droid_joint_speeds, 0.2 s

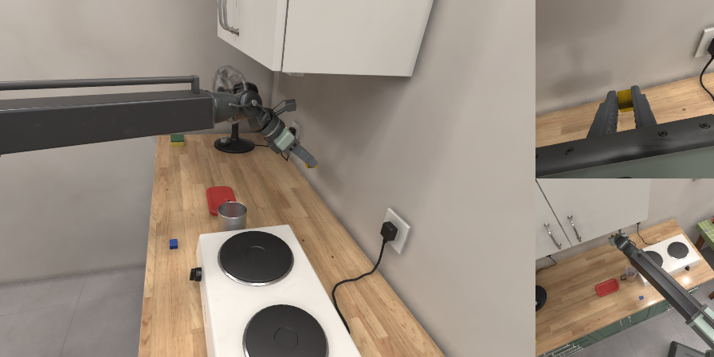R joints -61 372 -22 -42 -152, 623 919 243, 57 53 -63, 68 -73 1, 21. Torso joints 814. Camera 882 138 610, -40 79 -48, 87 49 8

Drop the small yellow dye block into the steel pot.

[0.01, -0.024, 0.33, -0.46, -0.25, 0.86, -0.001]
